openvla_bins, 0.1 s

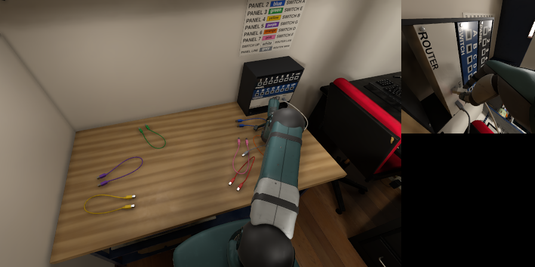R 413 -176 1027, 52 -42 74, -13 -90 -42, 2, tips 15 33 124, 16 56 126, 7 44 66. Base. Head -15 49. Camera 1562, 0 -66 -75

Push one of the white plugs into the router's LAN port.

128 127 128 128 128 128 0 128 128 128 128 128 128 128 128 128 128 128 128 128 128
